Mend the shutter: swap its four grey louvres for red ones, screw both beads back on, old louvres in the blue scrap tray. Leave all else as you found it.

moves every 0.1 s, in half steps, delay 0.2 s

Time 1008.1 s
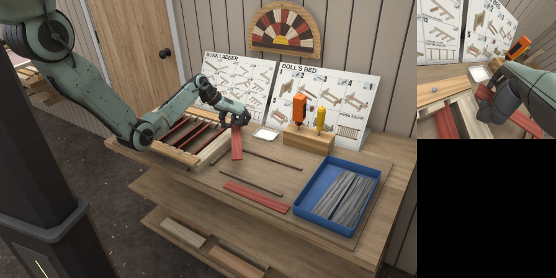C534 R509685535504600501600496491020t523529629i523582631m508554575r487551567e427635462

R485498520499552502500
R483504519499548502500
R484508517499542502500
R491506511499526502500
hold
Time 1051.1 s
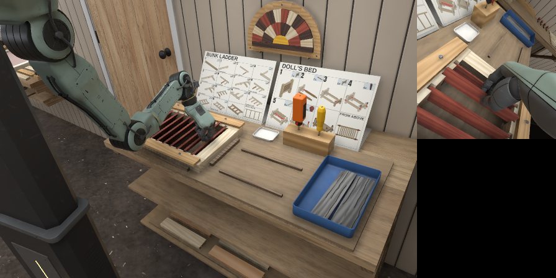C534 R473691535481597516578524442004t519545649i531569650m508568651r487551568e420636463

R491514507484500478500
R494510504488500486500
hold
hold
R503500499
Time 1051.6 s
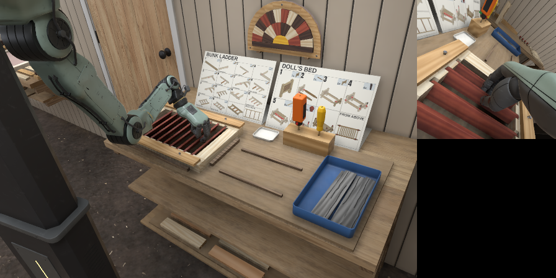C534 R471693537498600503580503440005t519545648i531570650m508569651r487551568e416634469

hold
hold
hold
R500500500
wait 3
Rt500508498
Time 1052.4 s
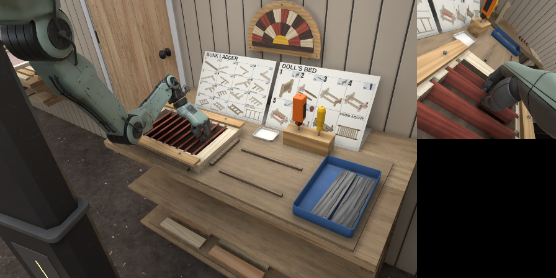C534 R471693537498600502580503440005t519545648i531570650m508569651r487551568e416634469

R503502499t500504499i500497499m500498499
R503502497t500499500i500501500m500501500
R503504497
Rm500501500
R501502498t500500499i500501500m500501500
Rt500500499i500502500m500502500
Rt500497500i500504500m500504500
Ri500503500m500505500
